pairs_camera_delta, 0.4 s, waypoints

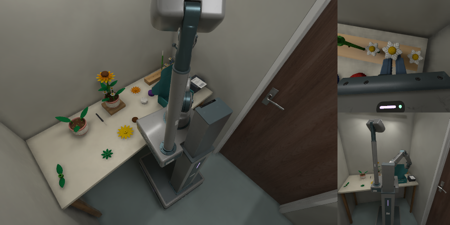R 22 -439 1494, -52 27 81, 51 -66 55, 7. Base. Camera 1019, 8 -60 -79

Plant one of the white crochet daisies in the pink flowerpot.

position x=-5 y=-41 z=-104 rotation rx=-1.6 ry=+4.4 rz=+3.0 grip=-1 | base forward=+0 left=+0 turn_left=+0.0
